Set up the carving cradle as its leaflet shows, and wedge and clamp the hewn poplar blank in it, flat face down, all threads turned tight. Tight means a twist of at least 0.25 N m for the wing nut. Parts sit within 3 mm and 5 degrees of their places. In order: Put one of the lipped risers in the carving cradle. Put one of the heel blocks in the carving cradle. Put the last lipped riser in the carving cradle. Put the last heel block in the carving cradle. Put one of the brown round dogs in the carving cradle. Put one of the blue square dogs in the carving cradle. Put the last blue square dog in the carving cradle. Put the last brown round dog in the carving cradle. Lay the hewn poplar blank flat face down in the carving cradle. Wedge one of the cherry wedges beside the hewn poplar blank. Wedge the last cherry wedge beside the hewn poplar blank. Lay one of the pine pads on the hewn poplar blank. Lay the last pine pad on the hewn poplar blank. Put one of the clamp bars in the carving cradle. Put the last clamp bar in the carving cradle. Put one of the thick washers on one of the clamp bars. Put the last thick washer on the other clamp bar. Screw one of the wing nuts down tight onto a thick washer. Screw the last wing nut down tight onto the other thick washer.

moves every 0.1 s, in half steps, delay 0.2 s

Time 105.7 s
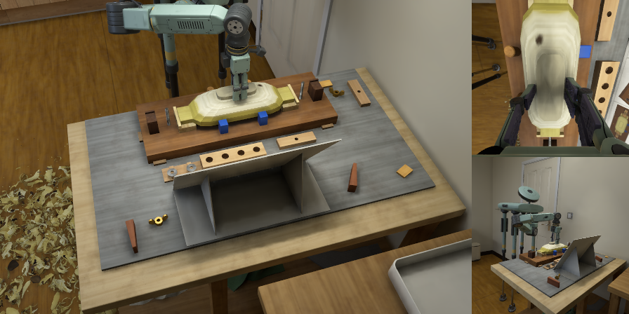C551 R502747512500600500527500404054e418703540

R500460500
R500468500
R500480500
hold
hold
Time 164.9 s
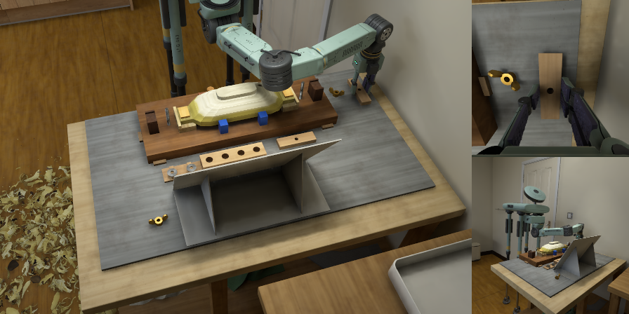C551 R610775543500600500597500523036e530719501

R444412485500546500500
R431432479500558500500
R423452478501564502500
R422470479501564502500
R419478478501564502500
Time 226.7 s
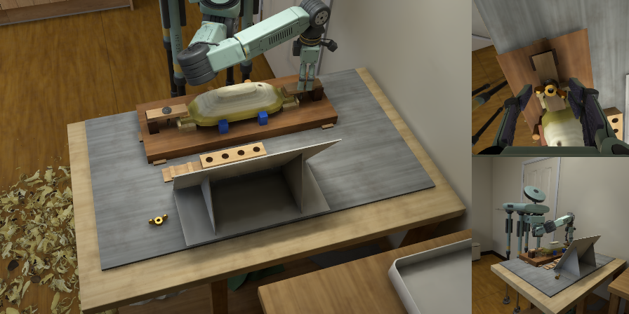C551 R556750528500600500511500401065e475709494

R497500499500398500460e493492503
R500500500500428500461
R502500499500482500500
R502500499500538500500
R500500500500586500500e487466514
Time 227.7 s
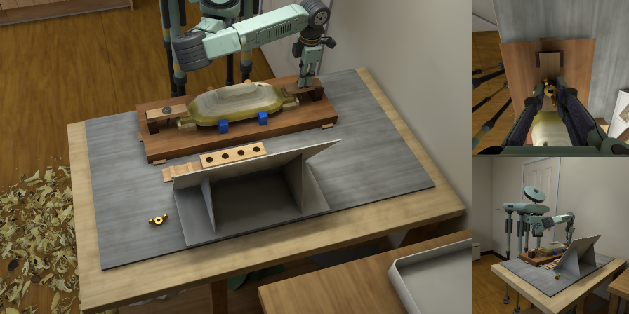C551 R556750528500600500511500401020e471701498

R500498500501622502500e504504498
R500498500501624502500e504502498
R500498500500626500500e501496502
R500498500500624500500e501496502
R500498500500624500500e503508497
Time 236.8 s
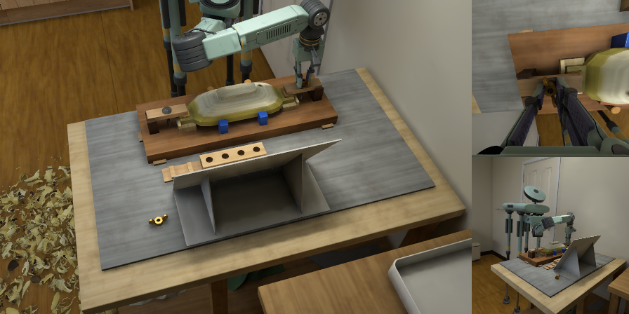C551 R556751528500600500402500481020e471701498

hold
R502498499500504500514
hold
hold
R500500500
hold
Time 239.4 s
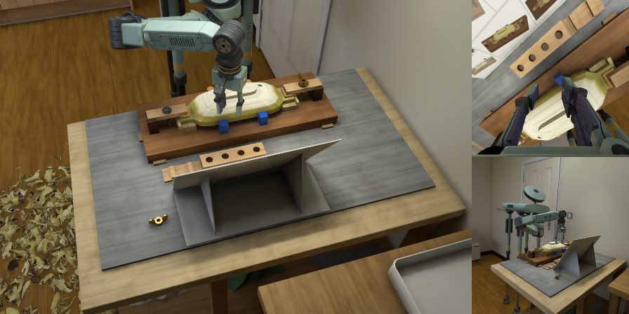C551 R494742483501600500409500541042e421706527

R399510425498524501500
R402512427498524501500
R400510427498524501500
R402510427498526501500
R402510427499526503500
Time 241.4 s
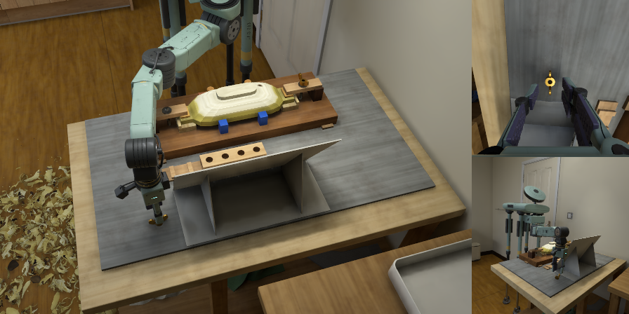C551 R447767412500600500463500593042e446719501

hold
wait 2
R500512500
R501524502
R500536500
R500536500
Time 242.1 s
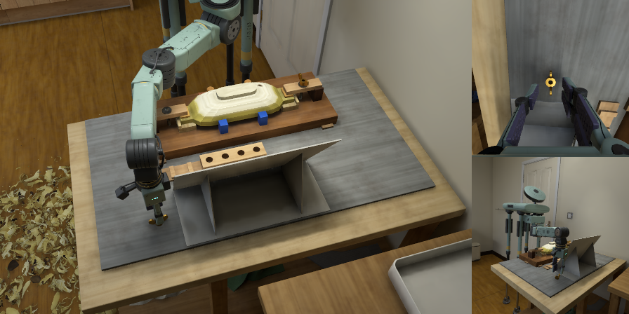C551 R447768412500600500463500593042e446720501

R500534500
R500528500
R500516500
R500506500
hold
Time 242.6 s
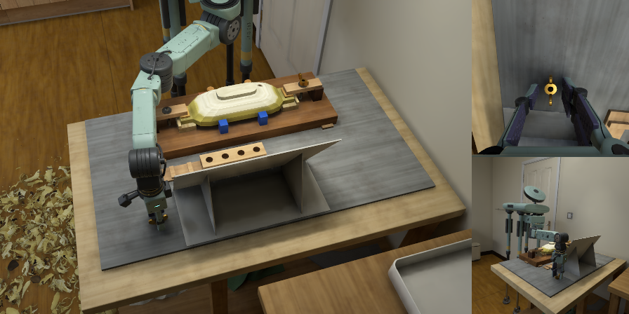C551 R447777412500600500463500593043e443724502

R500500500500500500470
hold
hold
hold
hold
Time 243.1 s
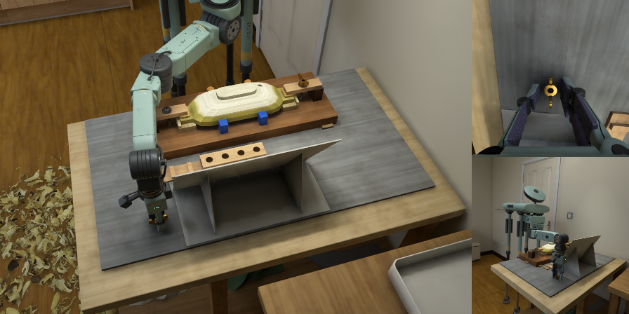C551 R447777412500600500463500593035e443724502

hold
hold
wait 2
R500500500500500500490
hold
hold
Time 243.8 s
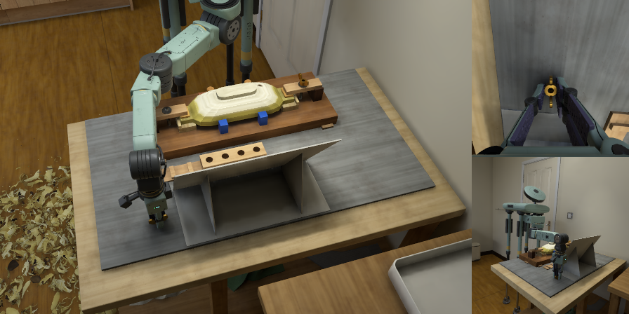C551 R447777412500600500463500593020e443724502

hold
hold
R493490505500490500500
R486482513500480500500
R472478527500462500500
R463478540500444500500
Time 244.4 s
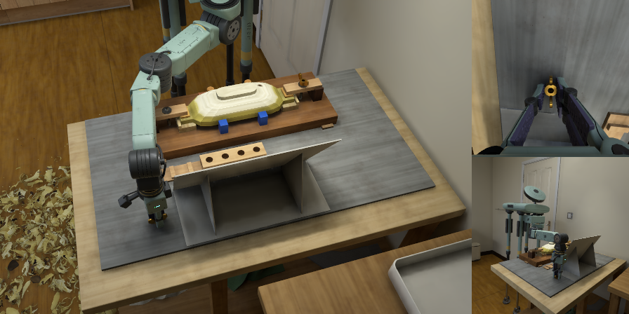C551 R446776413500600500459500591020e443724502

R463480546500432500500
R476482547502428499500
R490484548502430499500
R494482548502430499500
R497482549502428499500
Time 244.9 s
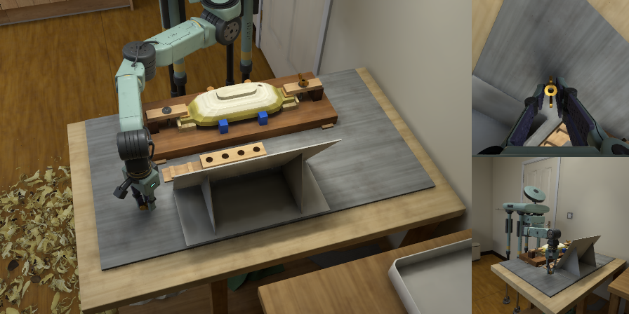C551 R439771423499600500418500558020e430721511

R501482548502428499500e465502536
R501484548502428499500
R502482547501428497500
R503482549502428499500
R506482550500428500500
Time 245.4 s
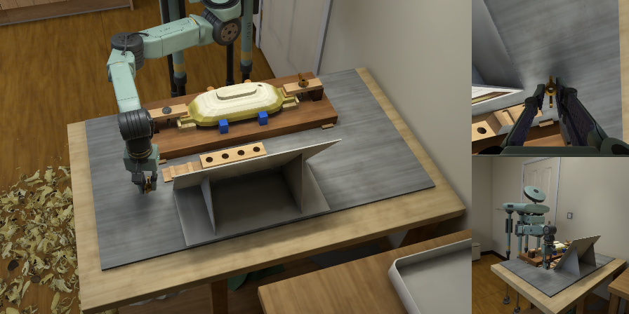C551 R439767435499600500400499497020e420720522

R505484548502430499500
R507482547502428499500
R506482545502428499500e483474537
R505480548500428500500e483468542
R506480550502428499500e483482537
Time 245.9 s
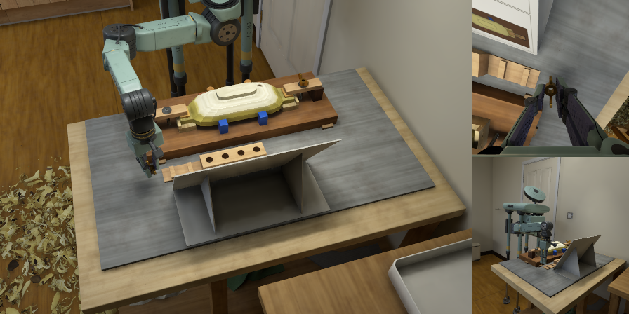C551 R440762448500600500422500437020e413719532

R506480550502426499500e482500534
R507482547502428499500e485488537
R508480549502428499500e487474542
R508478549500428500500e489480540
R508478549500428500500
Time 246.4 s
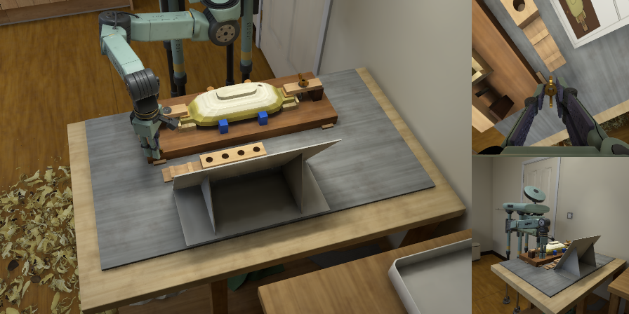C551 R442758459500600500470500405020e409714542

R506480550502428499500e490490537
R508478549502428499500e493476540
R508476551502428499500
R508476551502428499500e491496534
R508478549503428501500e495484539
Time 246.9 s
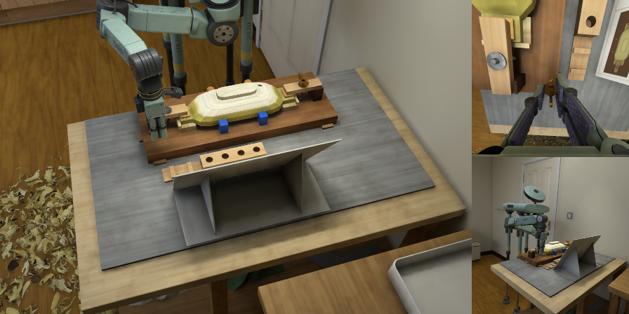C551 R444752473500600499540500408020e406710553

R508478549501430502500e497482538
R508478551500428500500e494494537
R508480551502428499500e496490541
R508484549502428499500e496494536
R507490547502430499500e494506531
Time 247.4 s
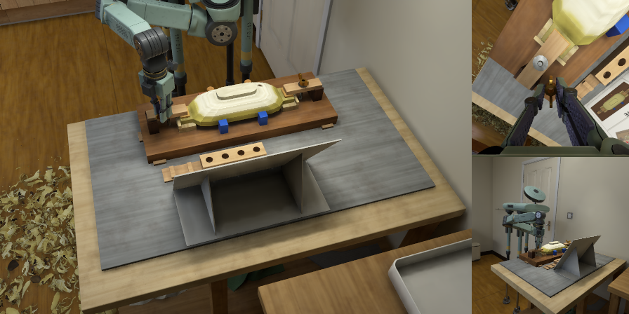C551 R446746487500600499587500451020e404707563

R506502541502442499500e496500532
R504512531502458499500e499494529
R503514516500476500500e499498518
R502510506
R500506500500498500500
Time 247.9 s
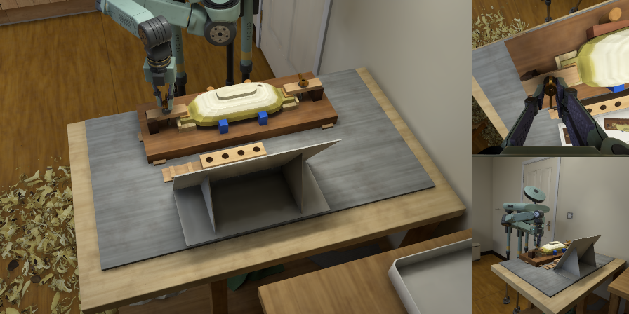C551 R448746497500600500600500500020e403706572

hold
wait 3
R500502500
R499506498500502500500
R497508499
R497508499
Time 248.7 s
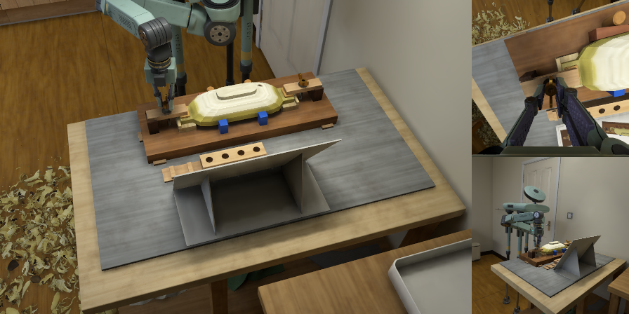C551 R448747497500600500600500502020e403707573

R498508501
R500508500
R500508500
R500508500
hold
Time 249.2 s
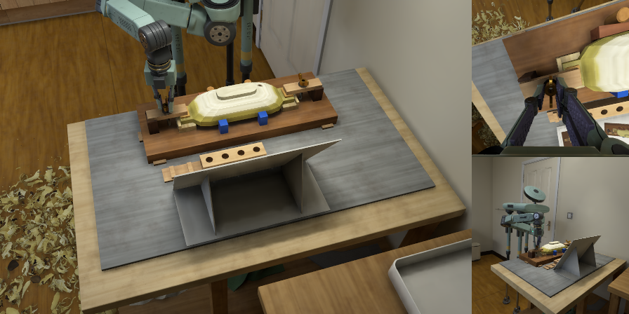C551 R448749497500600500600500501020e402708573

R500500500
hold
hold
hold
hold
hold
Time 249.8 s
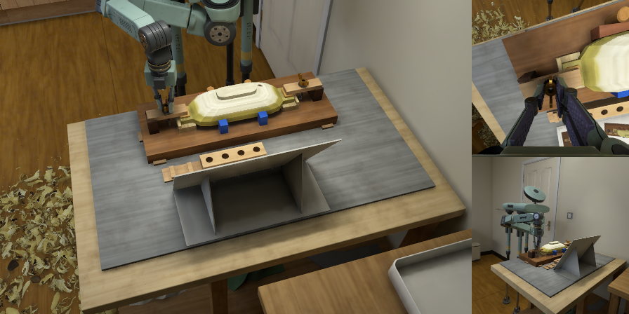C551 R448749497500600500600500501020e402708573

R498502501502526499500
R498502501502556499500
R498502501500584500500
R501502502501604502500e511468515
R501502502501618502500e511472511
R501502502501618502500e503490503
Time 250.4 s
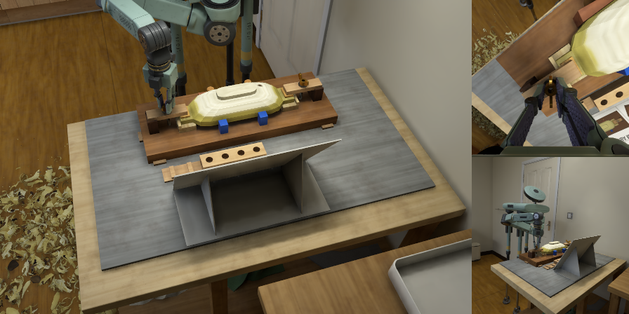C551 R448749497500600500591500457020e404704574

R500502500500620500500e498502501
R500502500500620500500e499502498
R500502500500618500500e500502500
R500502500500620500500e500500500
R500502500500618500500e499502498
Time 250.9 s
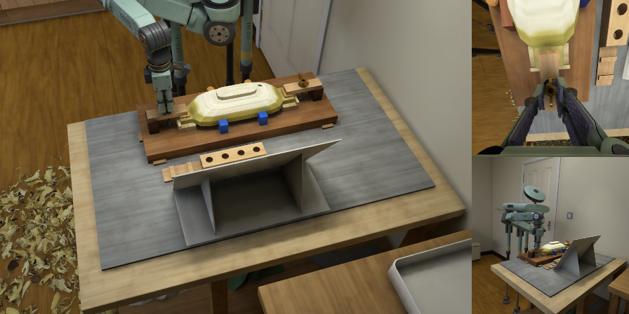C551 R448750497500600500507500400020e405701575

R500502500501618502500e499502498
R500502500501616502500e500500500
R500502500500620500500e499502498
R500502500500620500500e500500500
R500502500500620500500e502496499
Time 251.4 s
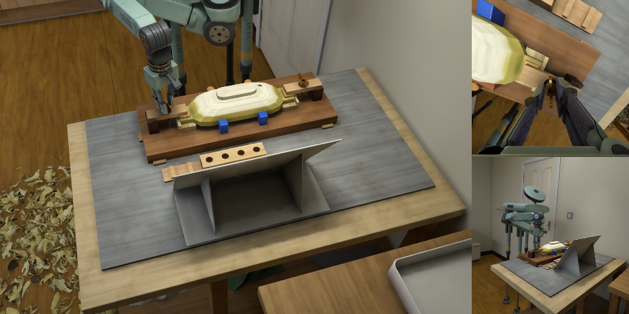C551 R448750497500600500417500444020e405702575

R500502500501616502500e498504496
R499500498501620502500e499500498
R499500498500620500500e502498499
R499500498500618500500e499504498
R499498498500616500500e500498500
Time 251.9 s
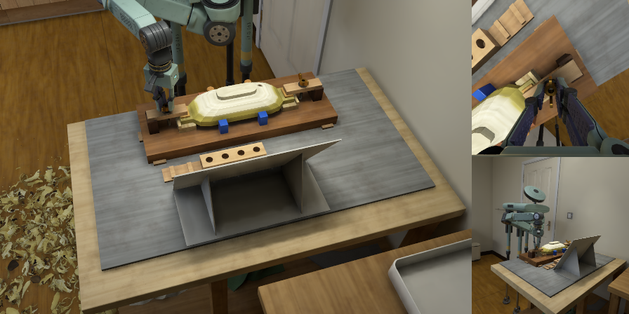C551 R448750497500600500411500546020e405702575

R500498500500620500500e500498500
R498498501501618502500e498504496
R498496501501614502500e503496501
R498496501500598500500e502498499
R498496501500574500500e498504496
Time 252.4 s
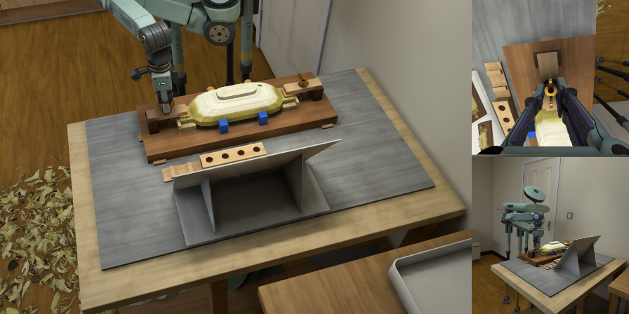C551 R448750497500600500495500600020e404702575

R500496500500540500500
R500496500500514500500
hold
hold
R500500500
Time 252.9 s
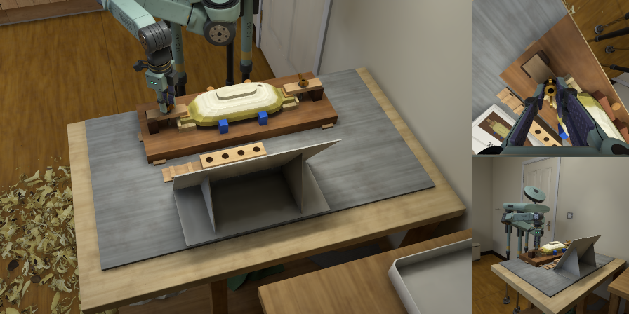C551 R448750497500600500539500592020e404702575

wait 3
R500498500500474500540
R500496500500442500540
R500498500500412500540
R500502500500390500539e493524488
R500502500500380500500e498506496
R501500502500376500500e499504498
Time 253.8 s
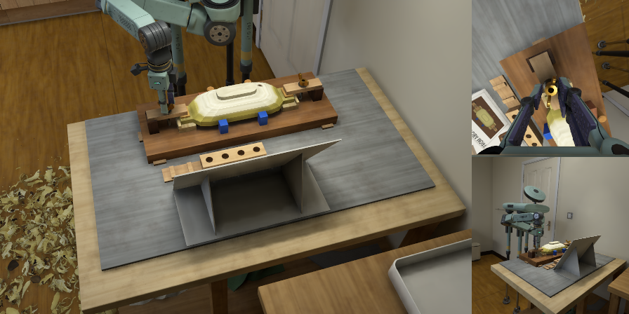C551 R448749497500600500503500600033e403707573

R501500502500378500500e500500500
R501502502500378500500e498506496
R501502502500376500500e500500500
R500502500500376500500e502494504
R500500500500376500500e500500500
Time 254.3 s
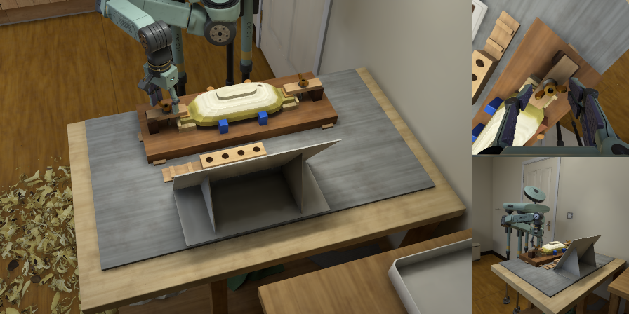C551 R448749497500600500413500550065e402708572

R501500502500376500460e501500502
R500500500500374500460e501498502
R498500501500380500460e501498502
R498500501500400500460e497508499
R500502500500428500463e502492506
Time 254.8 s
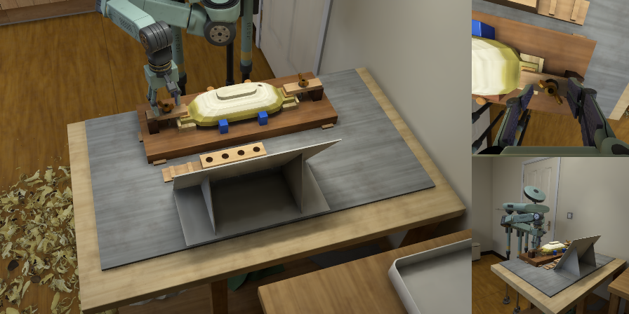C551 R448750497500600500417500444058e402708573

R500500500500484500500e509472511
R500500500500538500500
R500500500500584500500e509472511
R500500500500610500500e505484507
R500500500500624500500e506484504
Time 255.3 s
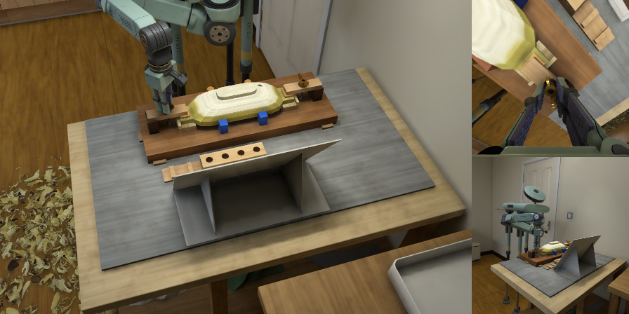C551 R448750497500600500445500417020e404704574

R500500500500624500500e503492503
R500500500500624500490e500500500
R500500500500622500500e499504498
R500500500500624500500e502496499
R500500500500626500500e501498497
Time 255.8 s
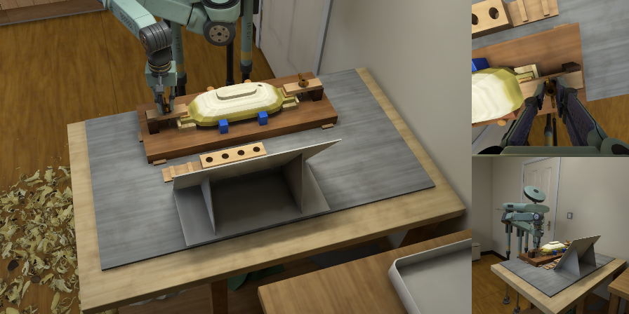C551 R448750497500600500400500496020e405701575

R500500500500626500500e498506496
R500500500500626500500e502498499
R500498500500622500500e502498499
R500498500500620500500e499502498
R500498500500602500500e498506496
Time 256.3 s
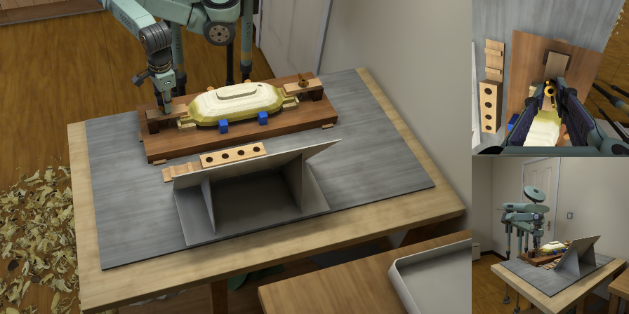C551 R448750497500600500461500592020e405702575

R500498500500580500500
R500498500500544500500
hold
hold
hold
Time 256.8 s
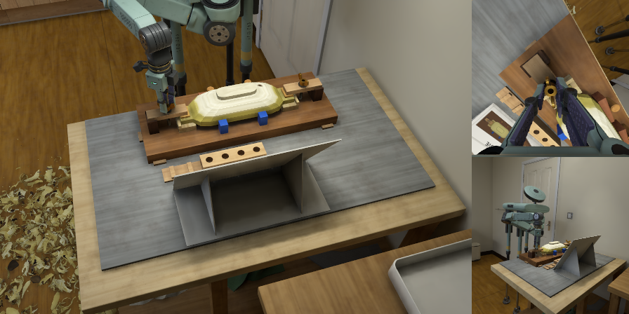C551 R448750497500600500538500592020e405700576

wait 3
R500496500
hold
hold
R500496500500474500540
R500496500500442500540
R500498500500410500540e484546478
R502502499500390500539e484548478
R502502499500380500500e492528486
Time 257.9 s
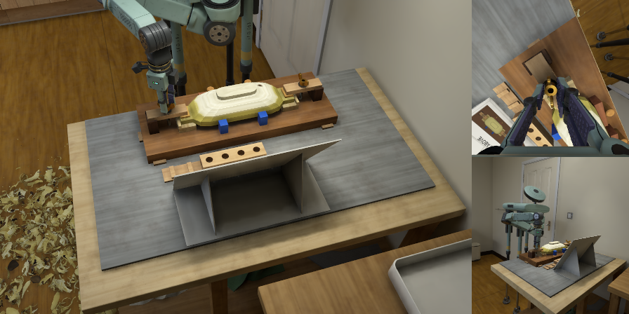C551 R448749497500600500520500598026e404702575

R500500500500378500500e502496499
R501500502501378502500e501498497
R501500502500376500500e500500500
R501502502500374500500e500502500
R498500501500376500500e500500500
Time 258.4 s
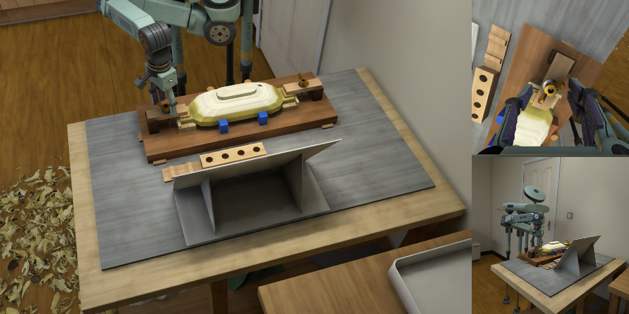C551 R448750497500600500434500575064e403708572

R500500500500378500500e501496502
R500500500500376500460e500500500
R499500503500376500460e500502500
R498500501500382500460e503492503
R500500500500398500460e501498502
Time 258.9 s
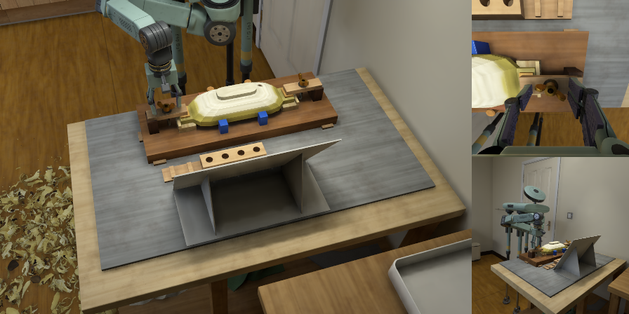C551 R448750497500600500404500474065e402708572

R500500500500426500461
R500500500500484500500
R500500500500540500500
R500500500500584500500
R500500500500610500500e513460516
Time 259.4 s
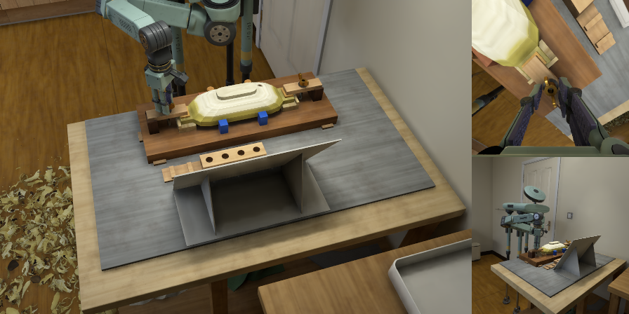C551 R448750497500600500453500411026e402709572

R500500500500624500500e511470511
R500500500500624500500e507482506
R500500500500622500490e505488502
R500500500500624500500e501498497
R500500500500624500500e498508494
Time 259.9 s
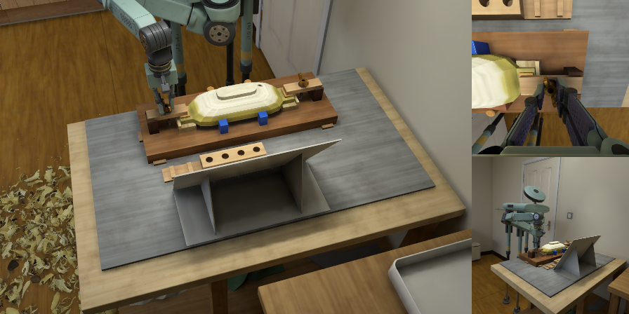C551 R448750497500600500403500474020e405701575

R500500500500622500500e498506496
R500500500500624500500e501502497
R500500500500626500500e501500497
R499500498500624500500e502496499
R499500498500618500500e499500498
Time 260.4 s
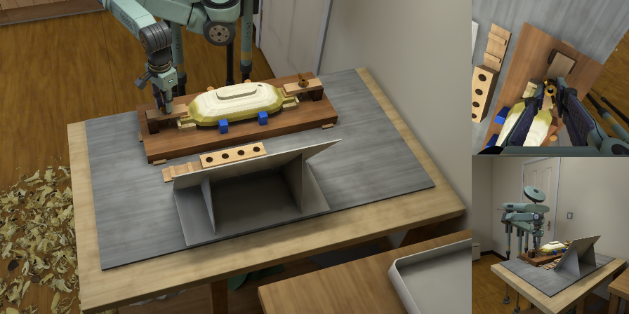C551 R448750497500600500442500581020e405702575

R499500498500604500500e502498499
R499500498500578500500e502498499
R499500498500546500500
hold
hold
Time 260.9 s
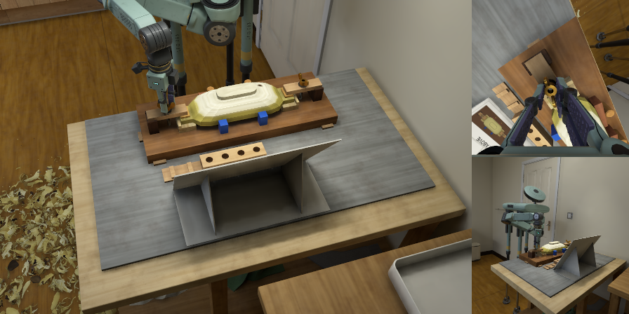C551 R448750497500600500532500595020e405701575

hold
R499500498500472500540
R499500498500442500540
R502500499500410500540
R503500501500390500538e489534483
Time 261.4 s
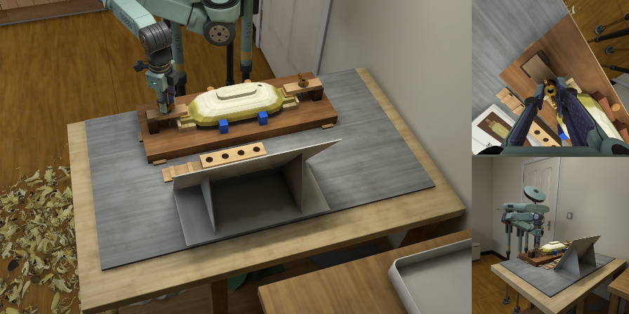C551 R448750497500600500533500594022e405702575

R501500502500378500500e493526488
R500500500500376500500e498506496
R501500502500376500500e503496501
R501500502500376500500e500500500
R501500502500376500500e501498502
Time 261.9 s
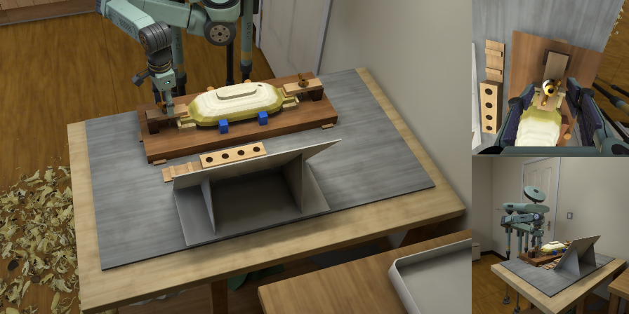C551 R448750497500600500443500582062e402709572

R500500500500374500500e498506496
R498500501500378500500e500500500
R500500500500376500460e500500500
R499502503500374500460e503492503
R501500502500378500460e499506498
